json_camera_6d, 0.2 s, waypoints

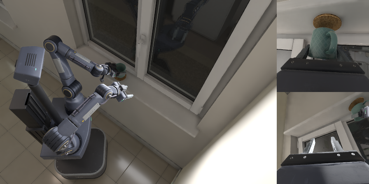R -62 -2 1242, 51 -1 86, -53 -79 30, 56. L -131 -169 1531, 63 -12 76, -62 -67 40, 85. Camera 2298, 5 -53 -84
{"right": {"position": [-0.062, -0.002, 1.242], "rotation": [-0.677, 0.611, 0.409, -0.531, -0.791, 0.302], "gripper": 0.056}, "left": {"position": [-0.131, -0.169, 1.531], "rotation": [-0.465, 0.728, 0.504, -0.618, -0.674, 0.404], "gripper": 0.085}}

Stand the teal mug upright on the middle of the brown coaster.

{"right": {"position": [-0.062, -0.001, 1.241], "rotation": [-0.678, 0.609, 0.413, -0.529, -0.793, 0.301], "gripper": 0.056}, "left": {"position": [-0.135, -0.173, 1.532], "rotation": [-0.464, 0.730, 0.503, -0.621, -0.672, 0.402], "gripper": 0.079}}
